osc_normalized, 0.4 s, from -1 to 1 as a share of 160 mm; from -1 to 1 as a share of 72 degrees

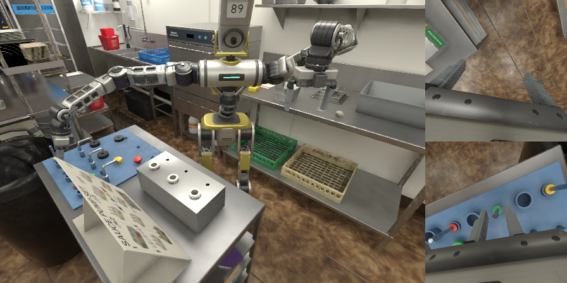R 324 -759 88, 20 -28 -94, -81 -58 1, 32. L 452 199 372, 0 0 -100, 0 100 0, 110. Base. Camera 1055 -130 646, -83 4 -55, 5 100 0

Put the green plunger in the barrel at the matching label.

[0.002, 0.001, -0.018, 0.000, 0.000, 0.000, 1.00, 0.000, 0.000, 0.000, 0.000, 0.000, 0.000, -1.00, 0.000, 0.000, 0.000]
